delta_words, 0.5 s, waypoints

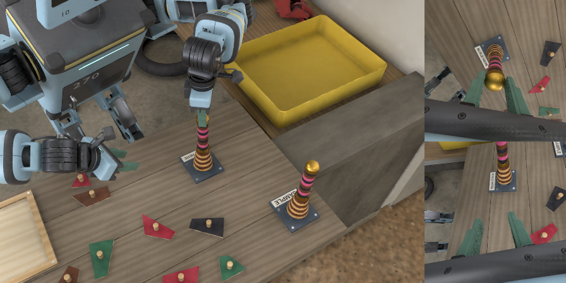R -205 845 617, 52 71 48, 68 0 -74, 41. L -13 800 727, 2 100 1, -12 1 -99, 33. Base. Camera 1033, 1 78 63, 100 -1 0

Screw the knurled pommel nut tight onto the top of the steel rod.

R right 0 L down 4 near 2 tipaway 1 cw 39 tipleft 1 close 10 B500500500
